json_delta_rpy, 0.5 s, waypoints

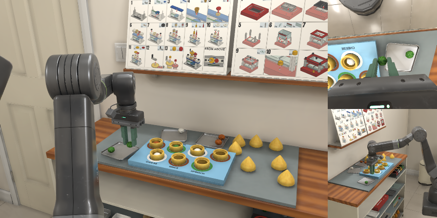R 598 72 900, 0 0 -100, 21 98 0, 25. Base. Camera -307 -278 1385, 91 22 -35, 22 -98 -4

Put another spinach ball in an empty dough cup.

{"arm": {"position": {"x": -35.0, "y": -201.2, "z": 7.8}, "rotation": {"roll": -0.1, "pitch": 0.1, "yaw": 0.5}, "grip": 0.22}}
